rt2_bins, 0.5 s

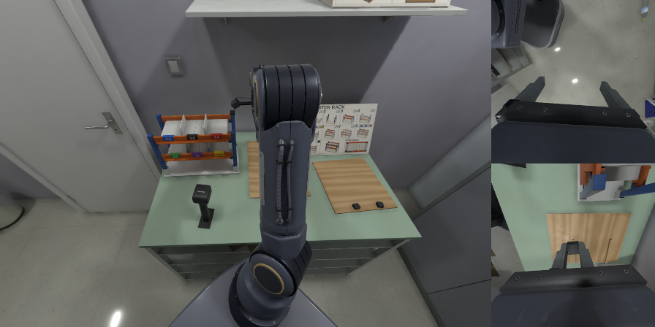R 394 -500 255, 0 0 -100, 78 -62 0, 21. L 90 441 253, 0 0 -100, -34 94 0, 110. Base. Head -45 48. Camera 26 -56 743, 47 -47 -75, -71 -71 0

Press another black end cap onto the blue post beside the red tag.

0 195 161 151 128 128 119 255 129 128 128 128 128 128 0 128 128 128 128 128
